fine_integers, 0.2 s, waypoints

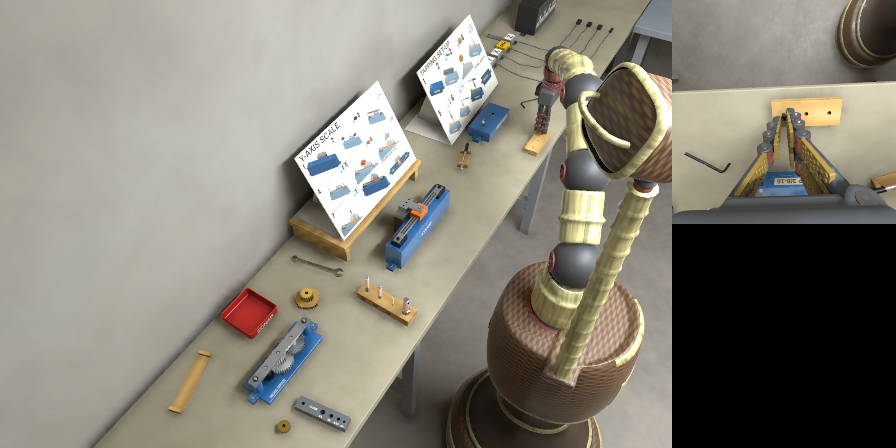R 311 -711 54, 0 -1 -100, 8 100 -1, 7. Base. Camera 13 1050 1472, 38 -54 -75, -86 -51 -7
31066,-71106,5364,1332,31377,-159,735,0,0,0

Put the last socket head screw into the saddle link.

31072,-71075,9162,1388,31305,-240,45,-12,-71,-1
